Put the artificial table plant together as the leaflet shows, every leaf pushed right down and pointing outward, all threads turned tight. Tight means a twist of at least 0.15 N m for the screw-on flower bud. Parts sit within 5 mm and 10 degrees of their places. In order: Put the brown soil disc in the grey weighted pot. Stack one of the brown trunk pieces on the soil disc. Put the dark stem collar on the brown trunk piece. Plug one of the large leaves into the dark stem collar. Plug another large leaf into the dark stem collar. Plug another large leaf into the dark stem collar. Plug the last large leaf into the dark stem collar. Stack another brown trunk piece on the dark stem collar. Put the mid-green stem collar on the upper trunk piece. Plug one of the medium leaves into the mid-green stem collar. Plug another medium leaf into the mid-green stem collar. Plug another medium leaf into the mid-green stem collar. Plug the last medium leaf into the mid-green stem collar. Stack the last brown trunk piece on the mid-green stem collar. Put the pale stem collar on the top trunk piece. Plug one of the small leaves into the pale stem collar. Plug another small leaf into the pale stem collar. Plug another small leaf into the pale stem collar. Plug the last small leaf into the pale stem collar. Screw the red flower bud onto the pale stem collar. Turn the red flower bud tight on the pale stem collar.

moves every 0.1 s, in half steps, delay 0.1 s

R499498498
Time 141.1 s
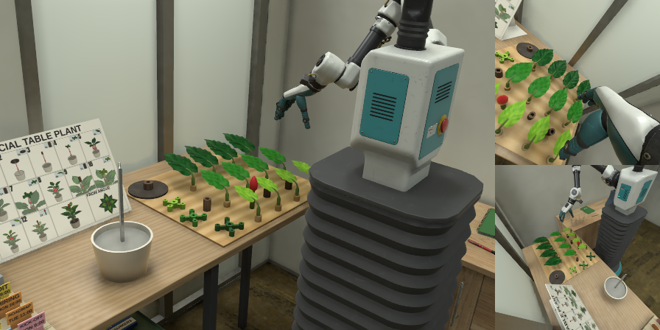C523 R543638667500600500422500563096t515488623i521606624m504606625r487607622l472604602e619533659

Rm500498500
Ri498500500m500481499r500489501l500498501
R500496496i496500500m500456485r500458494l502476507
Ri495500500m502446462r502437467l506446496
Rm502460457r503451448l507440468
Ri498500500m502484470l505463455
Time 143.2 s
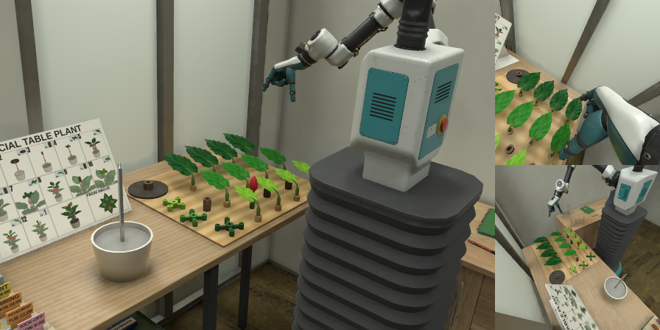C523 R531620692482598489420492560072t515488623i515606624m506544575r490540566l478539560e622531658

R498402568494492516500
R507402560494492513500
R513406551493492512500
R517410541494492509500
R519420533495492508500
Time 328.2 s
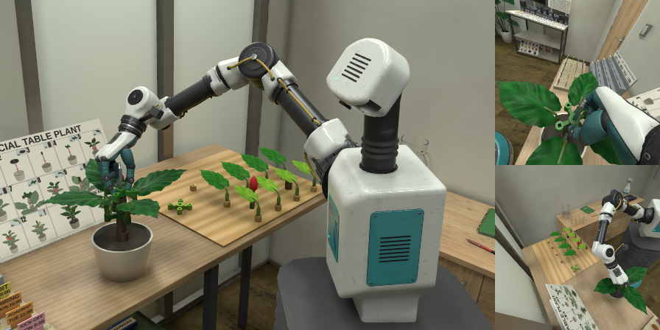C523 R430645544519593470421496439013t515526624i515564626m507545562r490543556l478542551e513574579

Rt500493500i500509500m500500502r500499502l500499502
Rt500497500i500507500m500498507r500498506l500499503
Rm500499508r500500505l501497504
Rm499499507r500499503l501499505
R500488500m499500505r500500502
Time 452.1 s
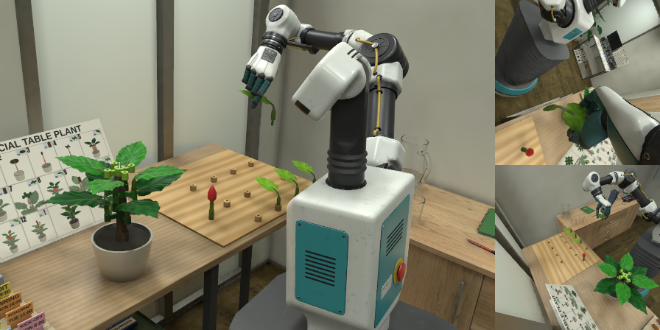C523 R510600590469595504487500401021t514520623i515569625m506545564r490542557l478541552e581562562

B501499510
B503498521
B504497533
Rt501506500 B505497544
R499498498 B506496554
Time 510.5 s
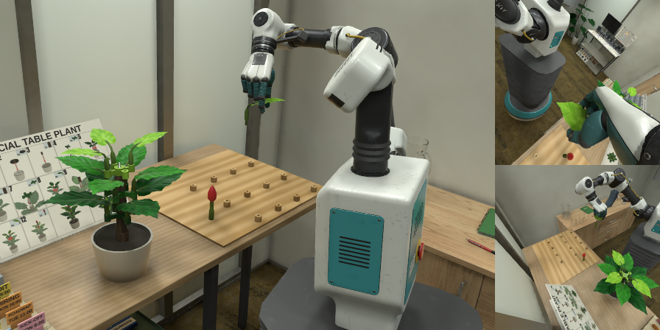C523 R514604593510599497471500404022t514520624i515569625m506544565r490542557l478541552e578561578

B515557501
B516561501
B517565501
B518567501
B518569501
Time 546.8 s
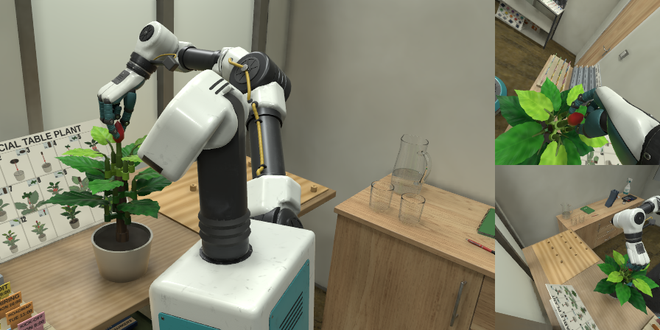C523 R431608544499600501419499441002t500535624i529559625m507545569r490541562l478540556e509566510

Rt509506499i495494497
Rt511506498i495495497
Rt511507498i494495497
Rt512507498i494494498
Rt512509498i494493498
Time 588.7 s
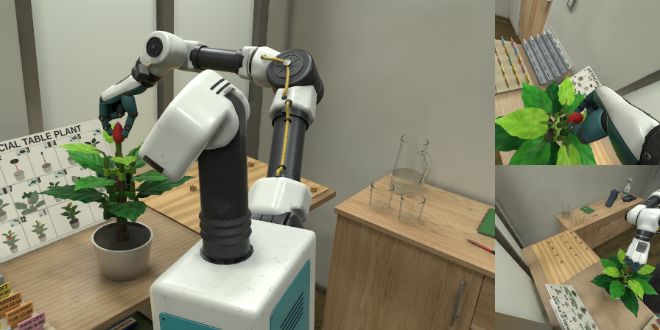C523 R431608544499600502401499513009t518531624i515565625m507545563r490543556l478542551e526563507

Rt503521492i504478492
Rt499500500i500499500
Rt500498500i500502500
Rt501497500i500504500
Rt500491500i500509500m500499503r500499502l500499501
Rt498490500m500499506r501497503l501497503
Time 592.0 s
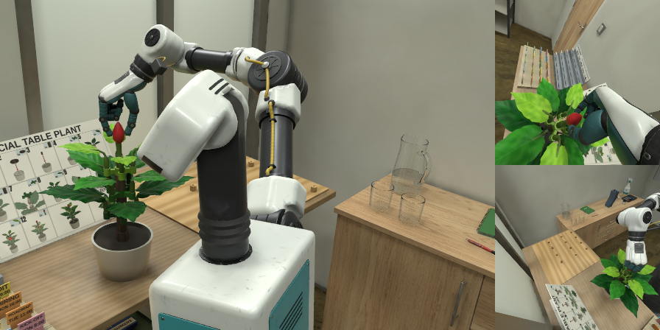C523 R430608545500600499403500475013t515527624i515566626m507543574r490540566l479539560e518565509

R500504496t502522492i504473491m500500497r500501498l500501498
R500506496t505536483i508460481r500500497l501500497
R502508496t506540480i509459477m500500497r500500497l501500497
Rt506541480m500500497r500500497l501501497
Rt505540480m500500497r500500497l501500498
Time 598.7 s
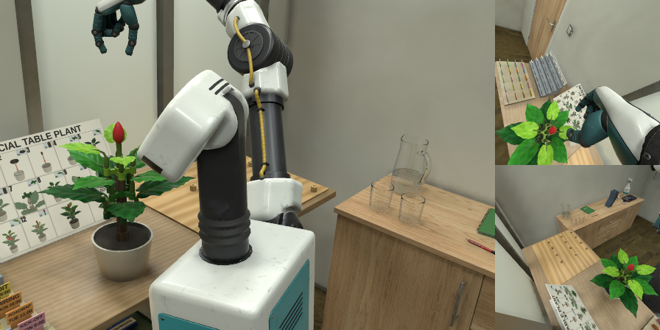C523 R432559539500600501400500505024t515520625i515574625m506543574r490540566l479539560e508550495

hold
hold
hold
hold
hold
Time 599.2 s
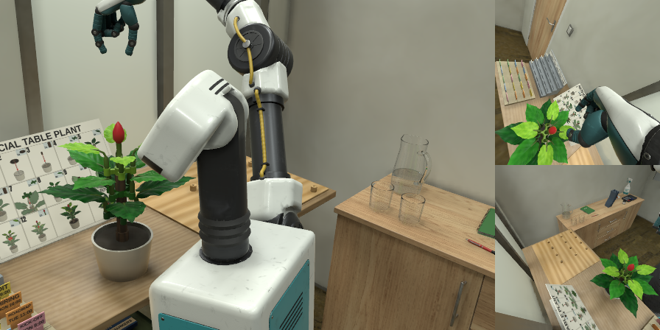C523 R432559539500600501400500505024t515520625i515574625m506543574r490540566l479539560e508550495

R502496496
done
